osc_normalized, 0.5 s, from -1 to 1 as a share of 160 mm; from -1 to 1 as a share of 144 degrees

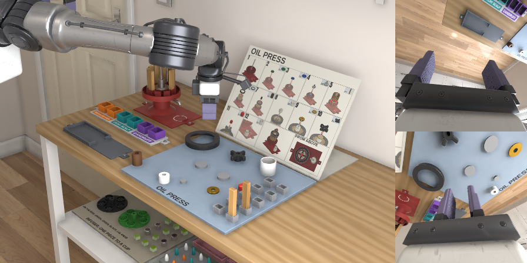R 366 -550 168, 0 0 -100, -91 -42 0, 27. L 378 -30 387, 0 0 -100, -12 -99 0, 94. Base. Camera -989 -1202 837, 80 41 -44, 46 -89 1

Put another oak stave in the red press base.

[-0.511, -0.519, -0.082, 0.000, -0.001, -0.121, 0.43, 0.000, 0.000, 0.000, 0.000, 0.000, 0.000, -1.00, 0.000, 0.000, 0.000]
